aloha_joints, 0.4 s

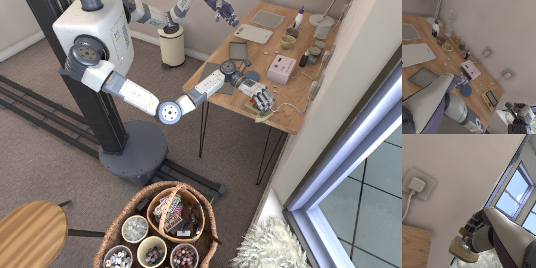R joints 54 8 -54 71 -32 -87 86, 756 -144 868, 58 -34 -74, 52 -54 66, 12, tips 15 35 124, 21 62 125, 5 61 125, -12 57 121, -28 60 109. L joints 35 42 0 120 59 -89 93, 562 250 1020, 32 -81 -49, -80 -51 32, 96, tips 15 12 123, 21 -106 124, 4 -106 125, -13 -107 122, -28 -104 102. Torso joints 581. Base. Camera 548 -882 1591, -6 61 -79, 100 10 0
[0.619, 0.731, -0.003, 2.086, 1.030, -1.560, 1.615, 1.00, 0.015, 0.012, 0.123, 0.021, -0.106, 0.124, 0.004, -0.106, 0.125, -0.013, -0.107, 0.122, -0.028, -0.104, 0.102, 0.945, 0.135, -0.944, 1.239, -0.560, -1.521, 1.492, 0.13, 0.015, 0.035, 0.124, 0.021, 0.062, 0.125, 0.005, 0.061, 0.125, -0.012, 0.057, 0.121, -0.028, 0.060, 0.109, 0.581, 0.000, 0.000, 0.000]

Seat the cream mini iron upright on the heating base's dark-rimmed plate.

[0.621, 0.730, -0.005, 2.086, 1.029, -1.562, 1.616, 1.00, 0.015, 0.012, 0.123, 0.021, -0.106, 0.124, 0.004, -0.106, 0.125, -0.013, -0.107, 0.122, -0.028, -0.104, 0.102, 0.944, 0.137, -0.943, 1.244, -0.559, -1.521, 1.491, 0.00, 0.016, 0.050, 0.119, 0.021, 0.054, 0.122, 0.004, 0.057, 0.123, -0.012, 0.056, 0.121, -0.028, 0.060, 0.109, 0.581, 0.010, -0.004, 0.169]
